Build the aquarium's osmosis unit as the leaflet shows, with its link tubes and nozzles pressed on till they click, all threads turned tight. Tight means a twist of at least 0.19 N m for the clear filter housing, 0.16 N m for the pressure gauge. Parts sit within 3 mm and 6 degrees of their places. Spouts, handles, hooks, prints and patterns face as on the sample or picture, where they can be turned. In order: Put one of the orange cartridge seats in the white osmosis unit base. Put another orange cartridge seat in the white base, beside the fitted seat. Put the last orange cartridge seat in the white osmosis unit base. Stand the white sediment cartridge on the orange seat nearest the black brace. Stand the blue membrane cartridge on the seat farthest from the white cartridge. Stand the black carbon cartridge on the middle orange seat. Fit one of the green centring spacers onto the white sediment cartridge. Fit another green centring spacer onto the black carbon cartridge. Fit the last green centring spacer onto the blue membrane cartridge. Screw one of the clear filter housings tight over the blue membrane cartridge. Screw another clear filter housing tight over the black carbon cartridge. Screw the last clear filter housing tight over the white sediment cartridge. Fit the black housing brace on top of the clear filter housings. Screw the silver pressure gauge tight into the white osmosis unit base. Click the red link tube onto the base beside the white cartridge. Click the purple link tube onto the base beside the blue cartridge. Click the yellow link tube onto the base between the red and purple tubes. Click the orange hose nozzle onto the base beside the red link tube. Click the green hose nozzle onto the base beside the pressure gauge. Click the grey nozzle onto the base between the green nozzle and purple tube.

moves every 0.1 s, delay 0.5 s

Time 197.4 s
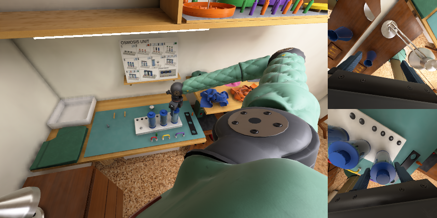C546 R520673403500600500542500591067e629562374 L338584220501600500573500568110e361520095 E457546

R501499499501444500500
R501499499500444500500e496499505
R501499499500445500500
R500497500500441500500
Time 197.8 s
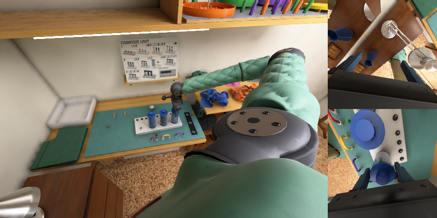C546 R520673402500600500463500593067e630562374 L338585220501600500573500568110e361521095 E457546

R500498499500443500500
R501499499500446500500
R501499499500445500500
R500499499500445500500
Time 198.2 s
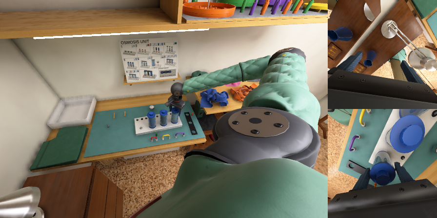C546 R520673402500600500407499538067e630561374 L338584220501600500573500568110e361521095 E457546

R500499499501445500500
R501499499501449500488
R501498499500469500500
R500498499500495500500
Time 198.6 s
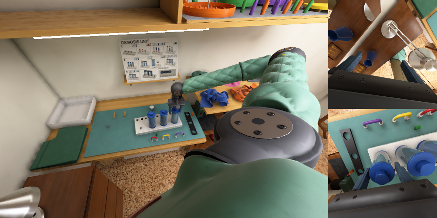C546 R520673402500600500415499448067e630561374 L338584220501600500573500568110e361521095 E457546

R500499499500523500500
R500499498500544500500
R500499498500554500500
R500499498500557500500
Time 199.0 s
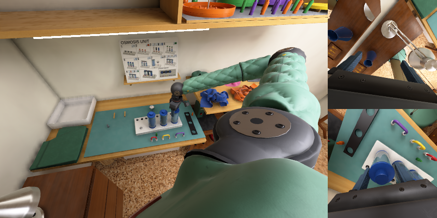C546 R520673402500600500456500410066e630561374 L338584220501600500573500568110e361521095 E457546

R500499498500557500500
R500499498500556500500e496501504
R499499498500556500500
R499499498500555500500
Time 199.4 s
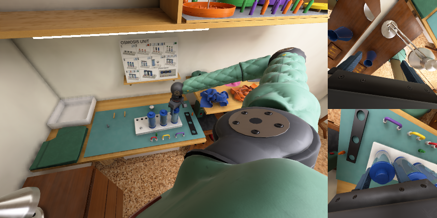C546 R520673403500600500417500444059e630562374 L338584220501600500573500568110e360521095 E457546

R499499498500557500500
R499499498500557500500
R499499498500555500500
R499499498500556501500
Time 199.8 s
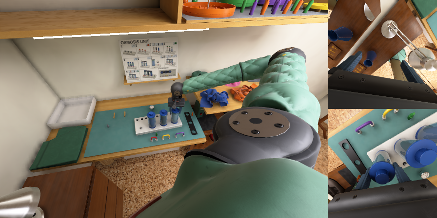C546 R520674403500600500405500532059e629561374 L338584220501600500573500568110e360521095 E457546

R499499498500556501500
R499499498500555501500
R499499498500555501500e496500504
R499499499500556500500
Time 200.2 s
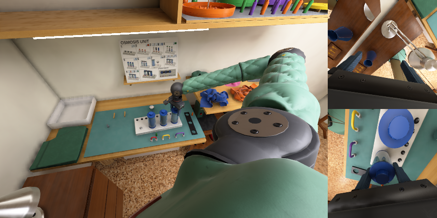C546 R520674403500600500450500587059e629562374 L338584220501600500573500568110e360521095 E457546

R499499499500556500500
R499499499500556501500
R499499499500556501500
R499499499500556500500
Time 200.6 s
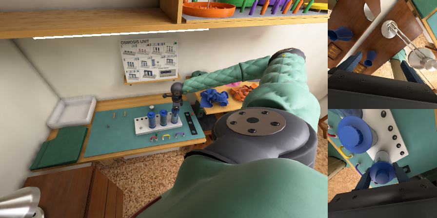C546 R520674403500600500529500596059e629562374 L338584220501600500573500568110e360521095 E457546

R499499499500555500500
R499499499500555500500
R499499499500555500500
R499499499500556500500
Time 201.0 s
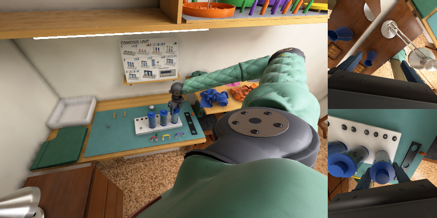C546 R520674403500600500590500544059e629562374 L338585220501600500573500568110e360521095 E457546

R499499499500556500500
R500499499500556500500
R500499499500556500500e497499504
R500499499500551500500
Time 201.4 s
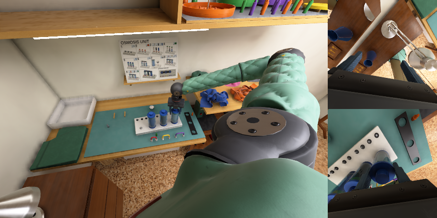C546 R520674402500600500594500465059e629562374 L338585220501600500573500568110e360521095 E457546

R500499499500534500500
hold
R500499499500502500500
hold
